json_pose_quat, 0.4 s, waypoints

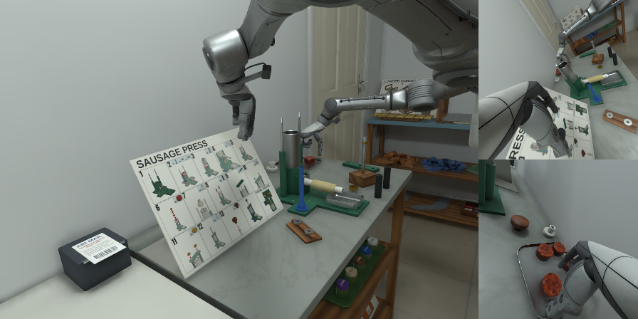R 814 -89 789, 0 0 -100, 58 81 0, 50, tips 11 6 134, 17 97 136, 7 47 80, -11 43 71. L 471 467 1023, 0 0 -100, -71 70 0, 20, tips 16 -25 122, 17 -76 123, 7 -47 80, -11 -43 71. Base. Camera -173 886 1202, 82 -49 -30, -53 -84 -7
{"right": {"position": [0.814, -0.089, 0.789], "rotation": [0.001, 0.306, 0.952, -0.001], "gripper": 0.050, "thumb": [0.011, 0.006, 0.134], "index": [0.017, 0.097, 0.136], "middle": [0.007, 0.047, 0.080], "ring": [-0.011, 0.043, 0.071]}, "left": {"position": [0.471, 0.467, 1.023], "rotation": [0.001, -0.385, 0.923, 0.000], "gripper": 0.020, "thumb": [0.016, -0.025, 0.122], "index": [0.017, -0.076, 0.123], "middle": [0.007, -0.047, 0.080], "ring": [-0.011, -0.043, 0.071]}, "base": [0.000, 0.000, 0.000]}

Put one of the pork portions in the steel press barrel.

{"right": {"position": [0.814, -0.089, 0.770], "rotation": [0.001, 0.310, 0.951, -0.002], "gripper": 0.042, "thumb": [0.012, 0.011, 0.134], "index": [0.016, 0.090, 0.136], "middle": [0.006, 0.047, 0.081], "ring": [-0.011, 0.043, 0.072]}, "left": {"gripper": 0.019}}
